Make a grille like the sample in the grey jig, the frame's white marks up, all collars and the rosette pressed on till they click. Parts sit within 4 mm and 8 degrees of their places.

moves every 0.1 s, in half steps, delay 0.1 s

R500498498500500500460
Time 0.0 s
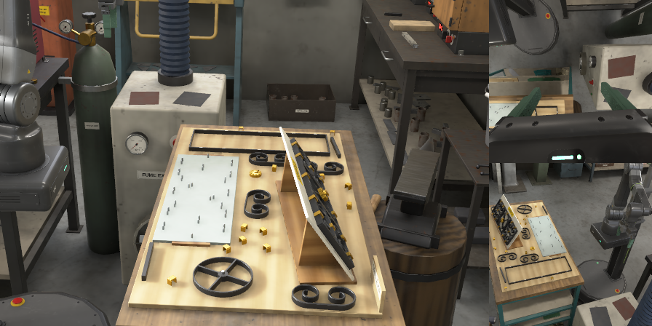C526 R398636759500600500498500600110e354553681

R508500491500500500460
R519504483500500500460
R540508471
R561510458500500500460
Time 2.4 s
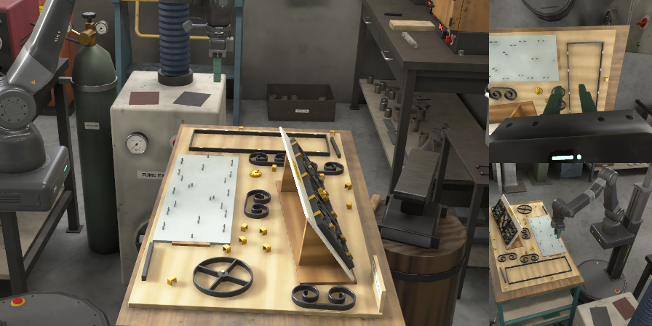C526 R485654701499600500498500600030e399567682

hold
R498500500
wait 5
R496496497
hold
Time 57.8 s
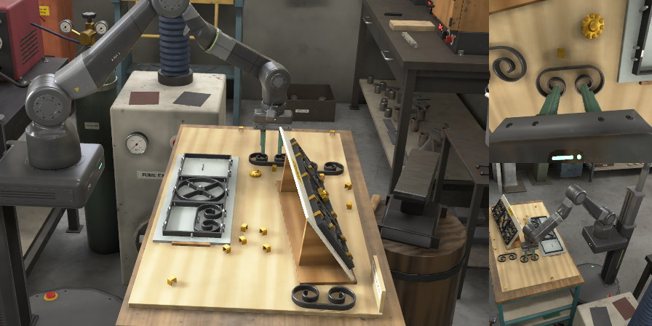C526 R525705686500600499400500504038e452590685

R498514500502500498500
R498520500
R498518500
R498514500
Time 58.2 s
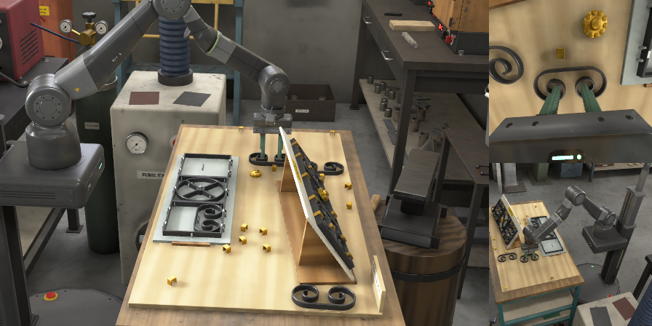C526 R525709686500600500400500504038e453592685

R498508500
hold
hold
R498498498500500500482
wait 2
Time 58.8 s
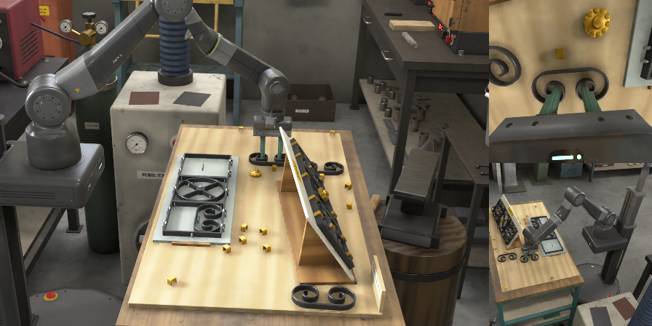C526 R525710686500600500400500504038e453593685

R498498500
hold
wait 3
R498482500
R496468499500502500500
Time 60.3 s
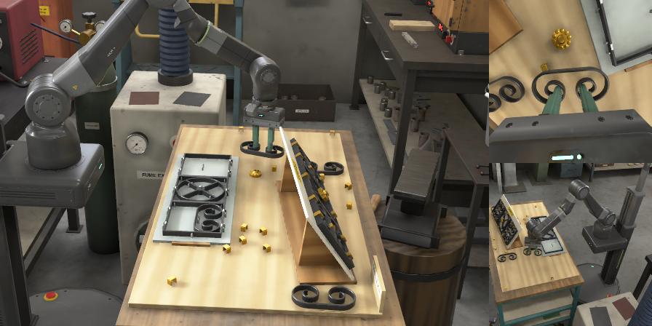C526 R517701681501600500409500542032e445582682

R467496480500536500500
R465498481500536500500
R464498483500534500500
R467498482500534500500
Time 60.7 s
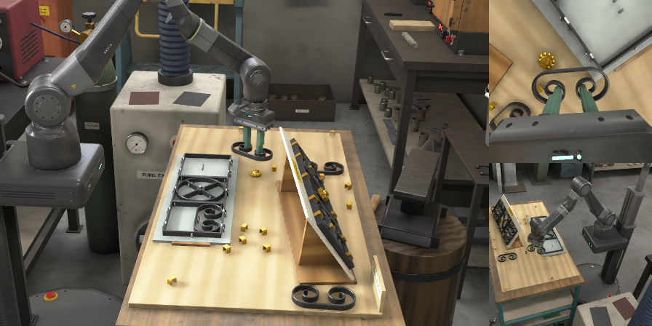C526 R509700677500600500426500568032e441578680

R467496482500536502500
R465496481500536502500
R465498481500536500500
R467498480500536500500
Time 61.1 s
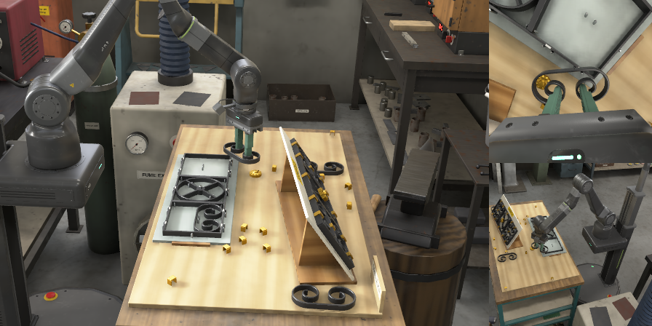C526 R503700673500600500445500583032e437575678

R467498482500536500500
R467496482500536500500
R465496481500536500500
R465500481500536500500
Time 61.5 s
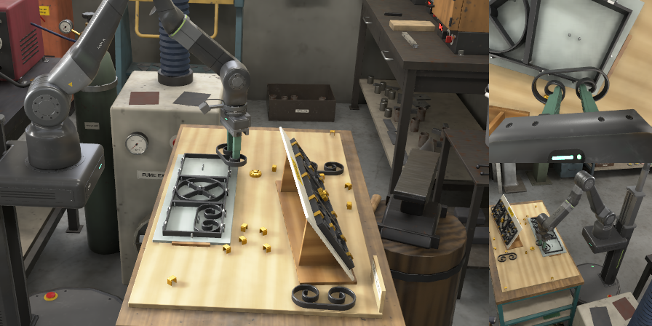C526 R496700669500600500470500595032e434572676

R467502482500534500500
R469502482500534502500
R474508487500530502500
R483512493500522500500
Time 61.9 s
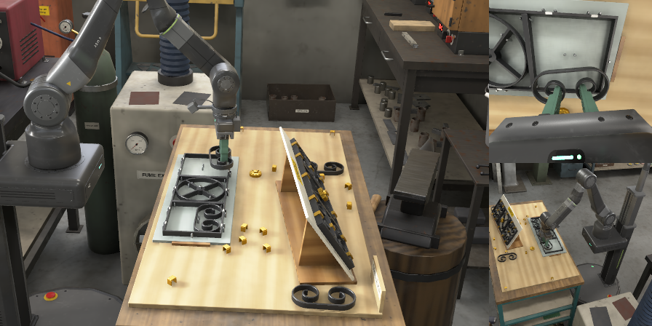C526 R488702665499600500499500600032e432570674

R492508497
R496502499500502500500
R498500500
hold
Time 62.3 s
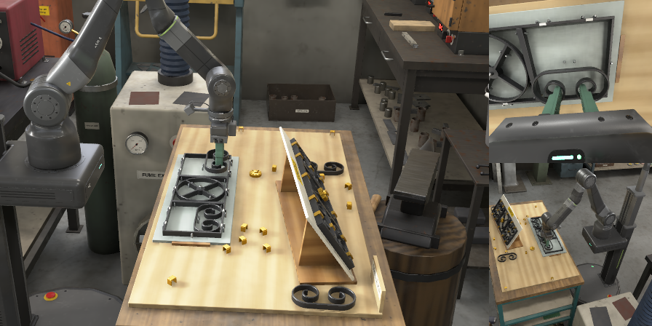C526 R487703665499600500504500600032e432571674

hold
hold
R498502502
R499508504500502498500
R500510502
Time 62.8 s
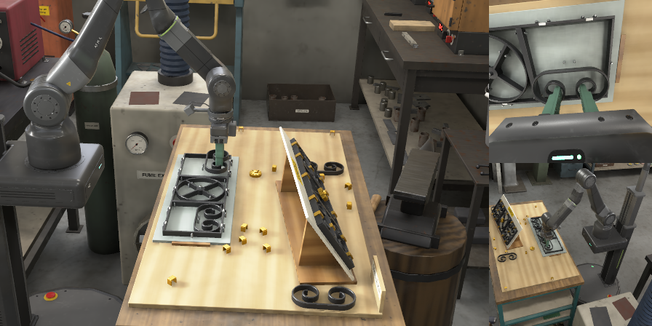C526 R487704665500600500504500600032e433571674

R498510500
R498512500
R498512500
R498510500
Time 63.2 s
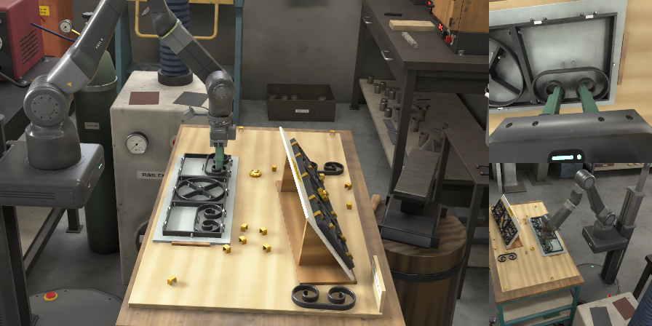C526 R488707665500600500505500600032e435573675

R498506500
R498502500
hold
hold
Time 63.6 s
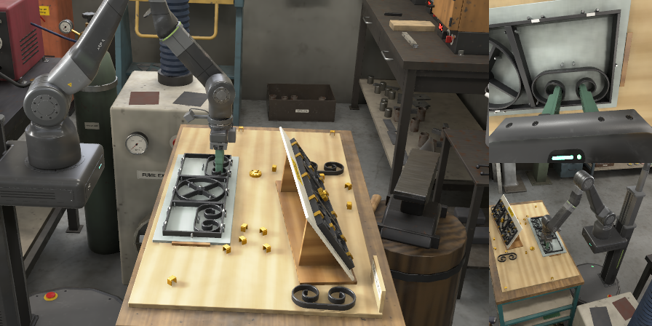C526 R487708665500600500505500600032e436573675

R498502500500500500510
R498502500500500500506
hold
hold
hold
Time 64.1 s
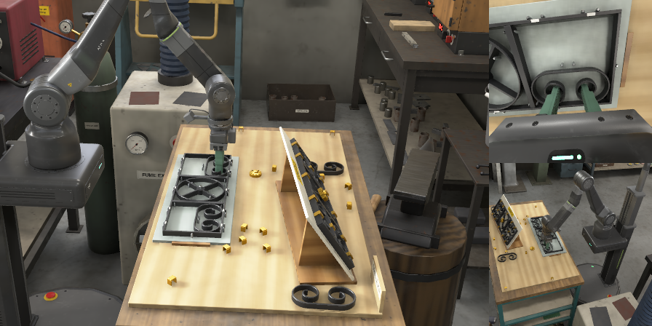C526 R487709665500600500505500600038e436573675

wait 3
R498482500
R498464500500502500500
R500442500500514500500
R506428501500526500500
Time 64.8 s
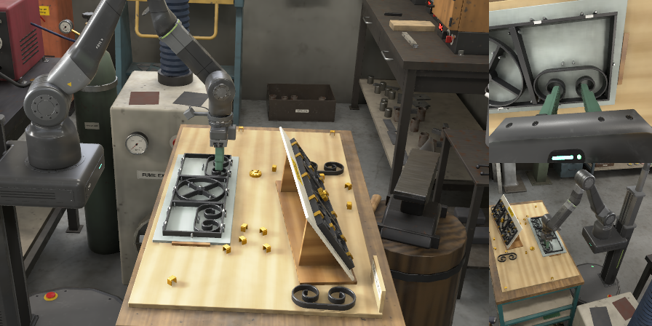C526 R487704665500600500507500600038e431570674

R518424503500534500500
R530428503500536500500
R550446505500536500500
R566466506500536500500
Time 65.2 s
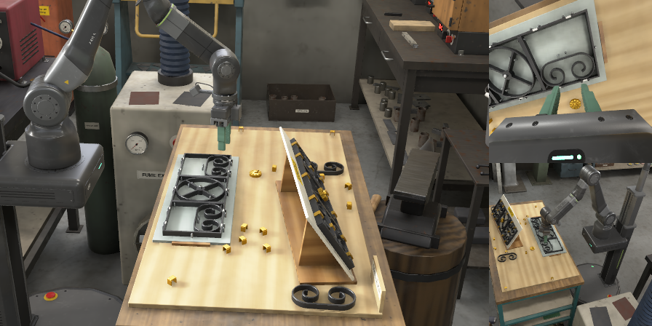C526 R493688666500600499532500595038e426566673

R576484508502536500500
R580494509502536500500
R580500509500536500500
R580500509500534500500
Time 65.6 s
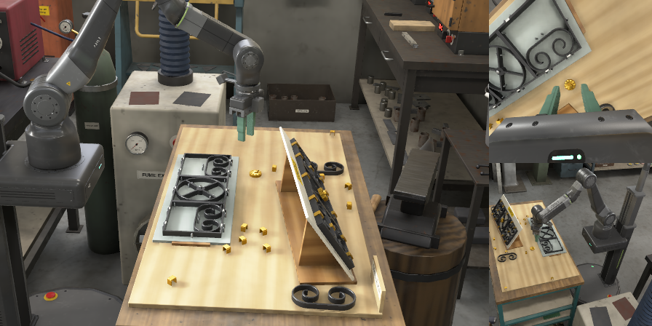C526 R510685668499600500557500582038e437574674

R578498508500534498500
R578498508500536498500
R580500509500536500500
R580500507500536500500
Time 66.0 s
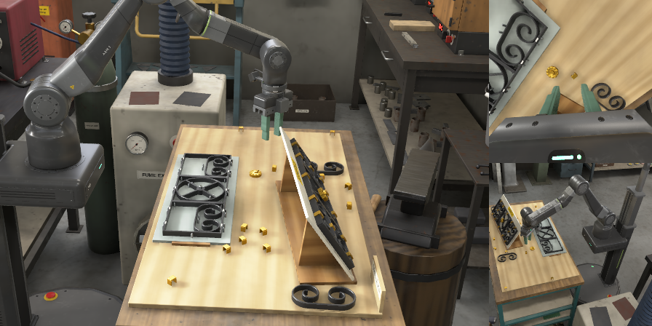C526 R528684670499600500577500564038e448584676

R580500507500536498500
R580500509500536498500
R578504508500534498500
R576514508500534498500
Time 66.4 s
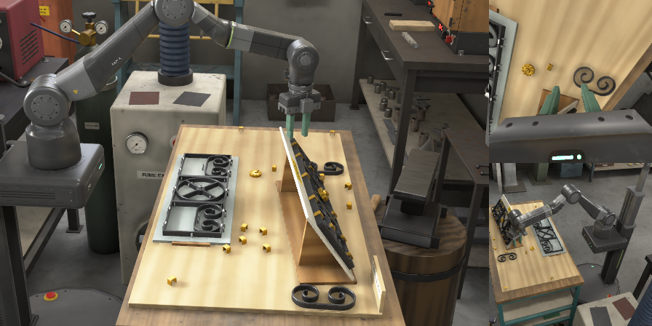C526 R547685672499600500592501540038e460600677

R562536505500536500500
R546558504500536500500
R528568503500534498500
R514566503500530498500
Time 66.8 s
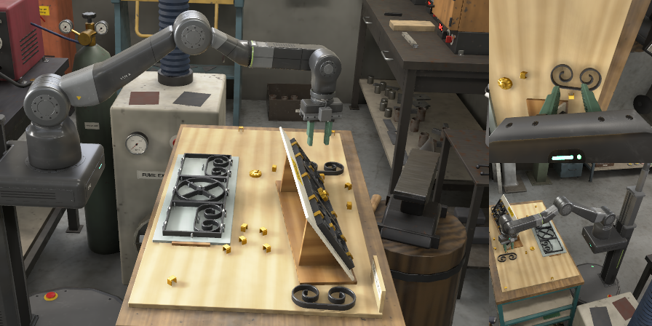C526 R560695673499600500599501514038e470618678

R504550501500522498500
R500532500500514498500
R498514500
R498506500
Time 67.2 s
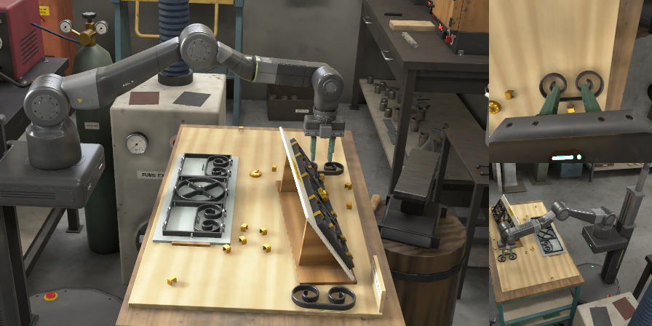C526 R561705673500600500600500499038e471622678

hold
hold
hold
R498506500
R500514500
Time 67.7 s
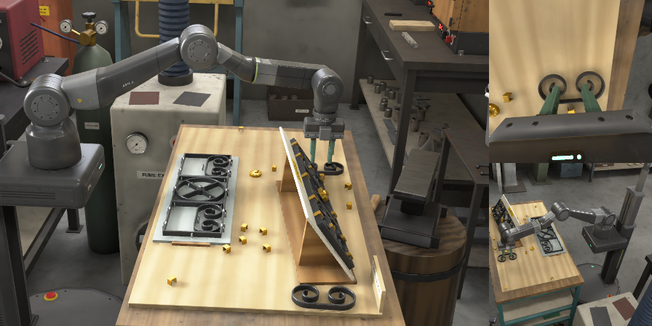C526 R561706673500600500600500499038e471623678

R500518500
R498516500
R498512500
R498508500
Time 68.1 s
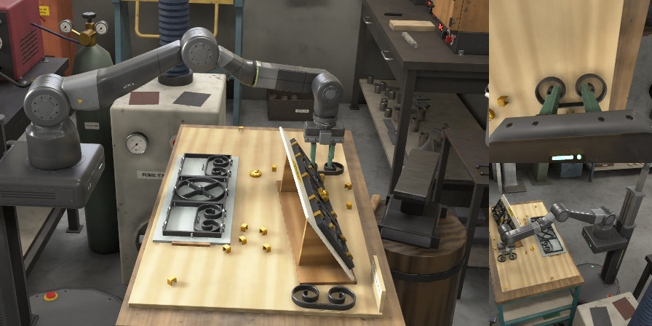C526 R561709673500600500600500499038e472625678

hold
hold
R498498500500500500482
hold
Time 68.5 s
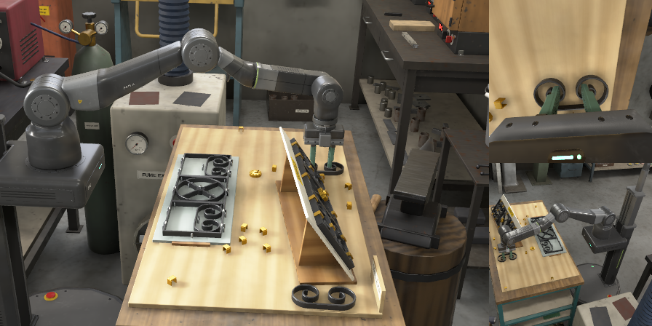C526 R561710673500600500600500499038e472625678

hold
hold
hold
hold
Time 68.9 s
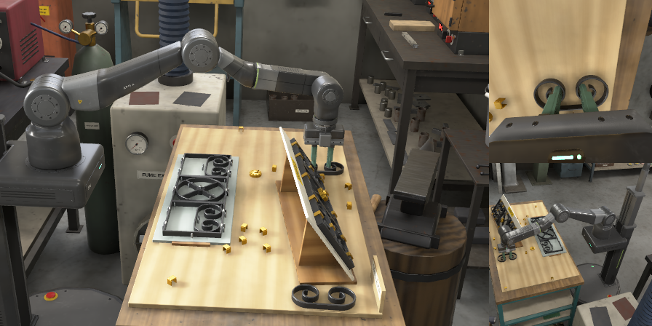C526 R561710673500600500600500499032e472625678

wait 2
R498482498
R496462497
R494434499500488500500
R488414500500476500500
R476406498500468500500
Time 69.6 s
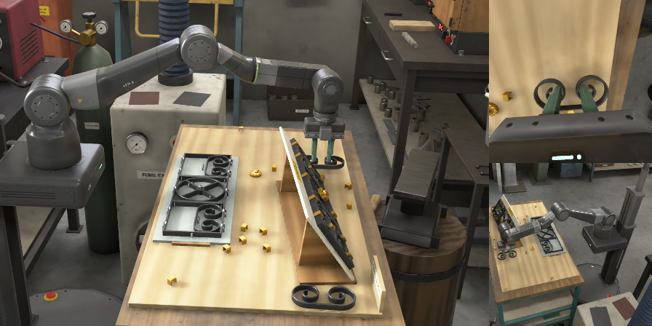C526 R561700673500600500600500505032e470618678

R456412496500464500500
R430438493500464500500
R410466492500464500500
R400486492500464500500
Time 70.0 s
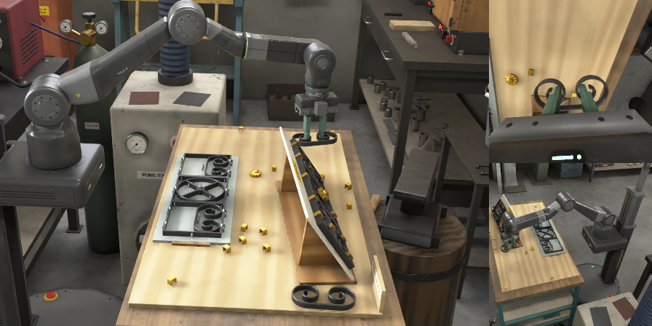C526 R549685672500600500595500532032e458597677

R398494491500464500500
R398496491500464502500
R398496491500462502500
R398496491498462502500
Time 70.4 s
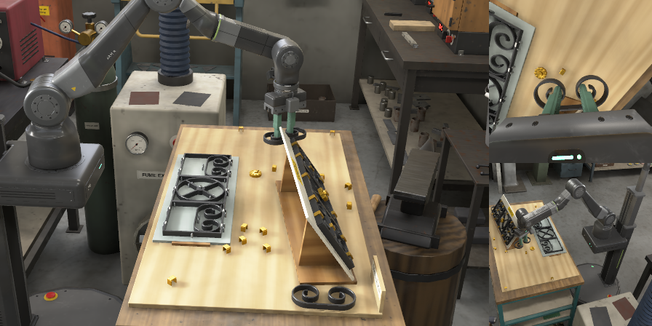C526 R527684670500600501582500557032e443580675

R398496491498464500500
R398498491500464500500
R398498491500464502500
R398498491500464502500
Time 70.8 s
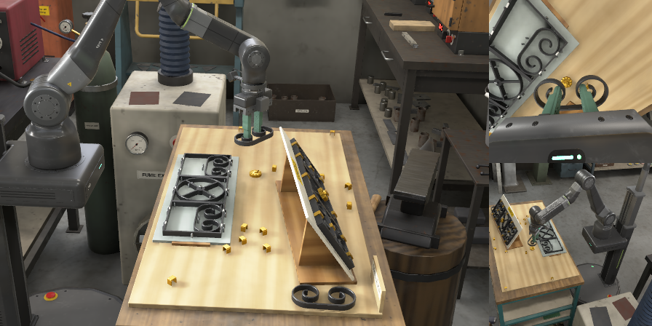C526 R504684669500600500562500578032e429568674

R398496491500464502500
R398496491500464500500
R400502492500464500500
R408524491500464502500
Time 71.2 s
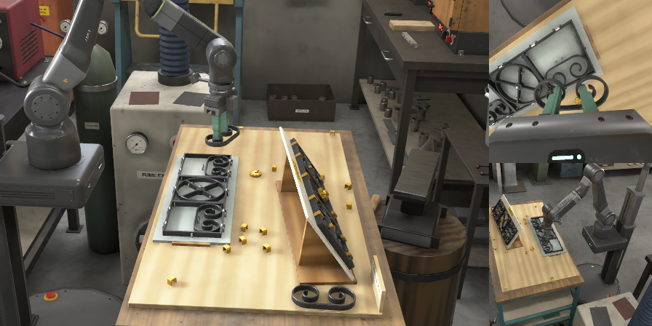C526 R482684667500600500538500592032e414560673

R422548492500464502500
R448564495500466500500
R472570499500470500500
R488556500500480500500
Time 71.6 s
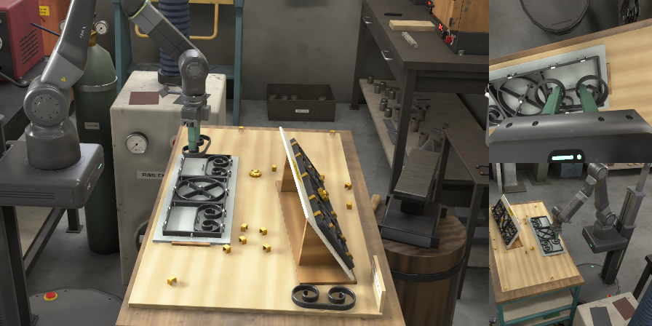C526 R467698666500600500509500600032e418562674

R496534499500488500500
R498514500
R498504500
hold
